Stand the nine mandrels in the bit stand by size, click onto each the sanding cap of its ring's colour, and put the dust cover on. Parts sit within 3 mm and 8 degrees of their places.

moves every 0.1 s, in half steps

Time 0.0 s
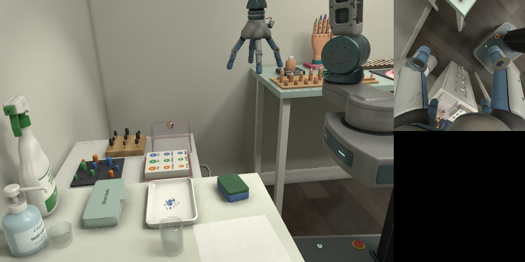C524 R557562538500600500500500400160t500407658i593500658m500593658r407500658e610480492

Rt500501500i499500500m500499500r501500500
R495500491t500512500i488500500m500488500r512500500
R488500479500502500500
R477500455500504500500t500511499i489500499m500489499r511500499
R465500430500506500500t500511499i490500499m500490499r510500499
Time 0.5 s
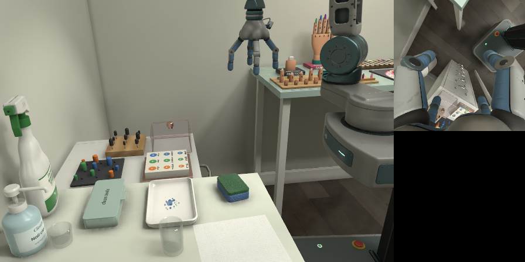C524 R554562532500600500498500400141t500420657i580500658m500580658r420500658e610480490

R455500414500506500500t500512500i489500500m500489500r511500500
R451500409500506500500t500512500i488500500m500488500r512500500
R453500407500506500500t500513500i488500500m500488500r512500500
R453500407498506501500t500512500i488500500m500488500r512500500
R453498407498504501500t500512500i488500500m500488500r512500500
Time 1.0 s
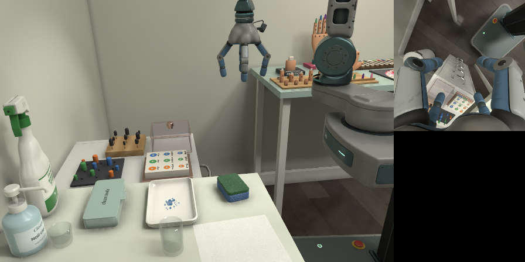C524 R541562507500600501492501400104t500440657i563500658m500563658r437500658e608480483

R451500407497504499500t500512500i488500500m500488500r512500500
R451500407497506499500t500512500i488500500m500488500r512500500
R454500410500506500500t500512500i488500500m500488500r512500500
R465500428500504500500t500512500i488500500m500488500r512500500
R475500450498504501500t500512500i488500500m500488500r512500500
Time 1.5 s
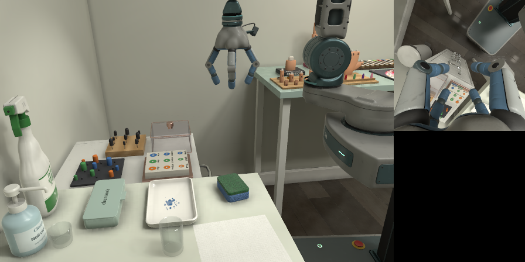C524 R530562485501600501487501401068t500459657i546500658m500546658r454500658e600480479

R484500474t500512500i488500500m500487500r512500500
Rt500512500i487500500m500487500r513500500
R499500498t500512500i487500500m500487500r513500500
Rt500505500i487500500m500487500r513500500
Rt500505500i493500500m500494500r507500500
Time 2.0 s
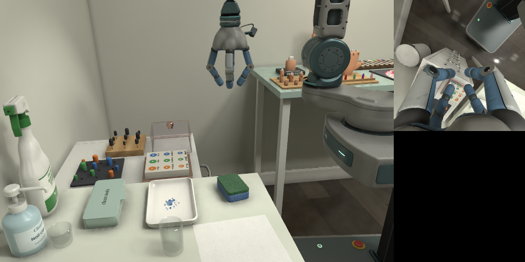C524 R529562482500600500486500401033t500474658i527500658m500527658r473500658e599480478

Rt500503500i494500500m500494500r506500500
Rt500504499i495500498m500495498r505500498 B500500498
Rt500509496i486500494m500485494r514500494 B501500489
Rt500501500i498500500m500498500r502500500 B502500475
R501500502t500498501 B503500461
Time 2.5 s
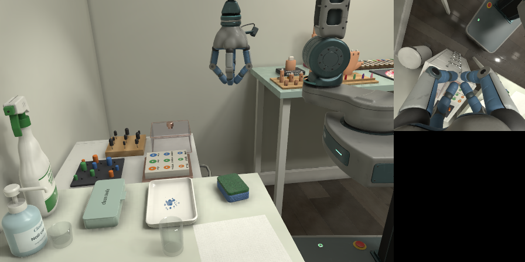C524 R530562487500600500481500402018t500481656i518500655m500518655r482500655e599480479

Ri505500503r495500503 B504500449
Rm500503501 B505500440
R501500502 B505500433
B506500429
B506500426
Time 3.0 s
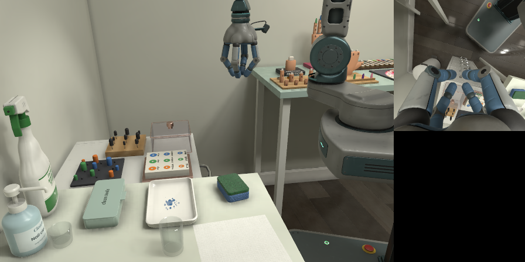C524 R541562513500600500458500409025t500478657i522500657m500522657r478500658e606480487

B506500426
B505500428
B505500434
B505500441
B504500451
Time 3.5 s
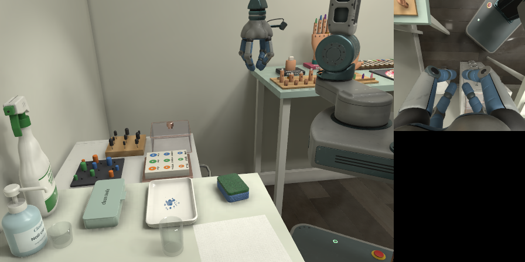C524 R559562535500600500437500423025t500478657i522500658m500522657r478500658e615480495

B503500463
R499498498 B502500476
R497500499 B502500490
R497500499 B507500503
B519500515
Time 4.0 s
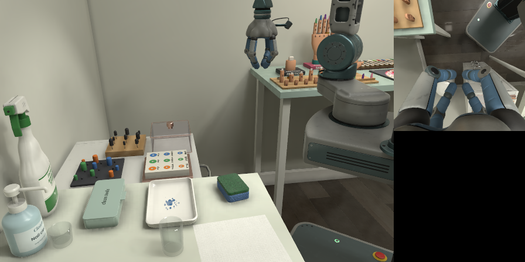C524 R561562540500600500433500426025t500478657i522500658m500522657r478500658e617480497

B534501526
R494502502 B546501534
B553502538
R497500499 B555502540
B553502538
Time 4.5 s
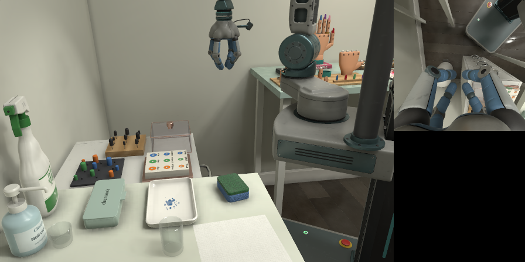C524 R525562543500600500444500417025t500478657i522500658m500522657r478500658e589480508

B546501531
B534501523
R504498500 B519500514
hold
hold
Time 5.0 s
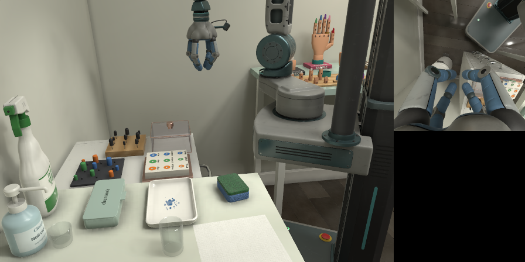C524 R509562544500600500449500414025t500478657i522500658m500522657r478500658e572480513

hold
hold
R488504492
R476510481500502500500
R454520464500504500500
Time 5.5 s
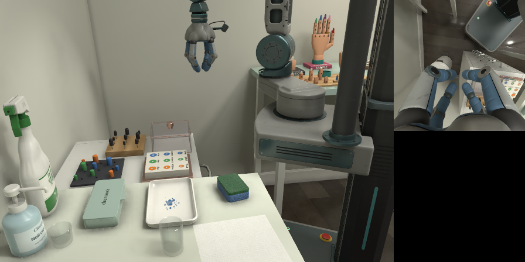C524 R506564541500600500448500415025t500478657i522500658m500522657r478500658e570480513

R439528450500506500500
R430530443500506500500
R426532440500506500500
R425532441501506502500
R425532441501506502500
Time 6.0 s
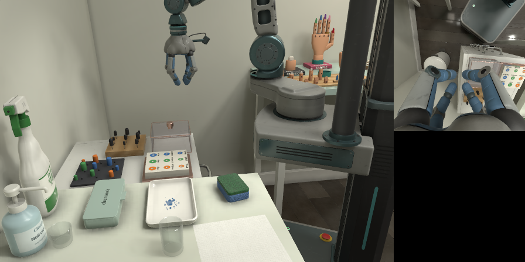C524 R487572525500600500443500418025t500478657i522500658m500522657r478500658e554480512

R425532441500506500500
R425532441500506500500
R425534441
R426534440499504503500
R426534440499506503500
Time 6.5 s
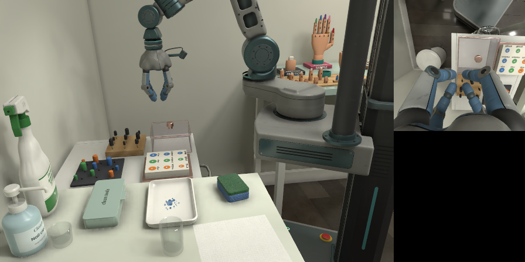C524 R467581509500600500439500421025t500478657i522500658m500522657r478500658e533484506

R427534442501506502500
R430538443500506500500
R436540449500506500500
R452532462
R470522477499502503500
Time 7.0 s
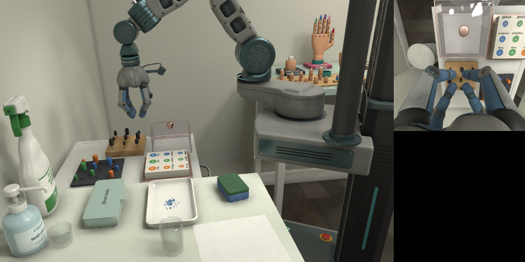C524 R451590496501600500436501423025t500478657i522500658m500522657r478500658e514490499

R488510490499502503500
hold
hold
hold
R500512500
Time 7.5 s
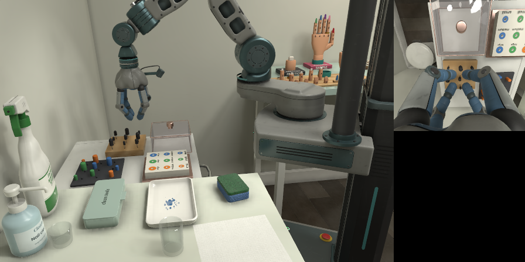C524 R450591495500600500435500424025t500478657i522500658m500522657r478500658e513491498

R502526499
R502544499
R502556499
R502558499
R502546499t500504500i495500500m500495500r505500500
